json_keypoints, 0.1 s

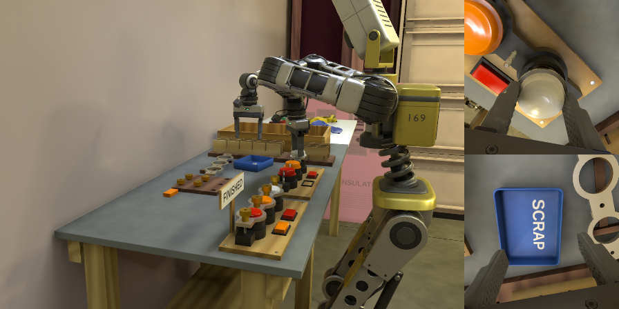R 497 -208 127, 0 0 -100, 100 -2 0, 79. L 294 -158 89, -8 -4 -100, 48 -87 0, 48. Base. Camera 65 1339 417, 30 -93 -22, -95 -31 0
{"right": {"points": [496.4, -208.4, 246.8, 447.3, -207.6, 126.6, 546.2, -209.1, 126.9]}, "left": {"points": [303.5, -152.6, 208.7, 310.6, -187.7, 89.2, 277.5, -128.0, 89.1]}, "base": [0.0, 0.0, 0.000]}

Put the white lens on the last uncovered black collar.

{"right": {"points": [496.5, -208.3, 246.8, 447.3, -207.6, 126.7, 546.3, -209.2, 126.9]}, "left": {"points": [303.4, -152.6, 205.7, 309.9, -186.5, 86.2, 278.2, -129.3, 86.1]}}
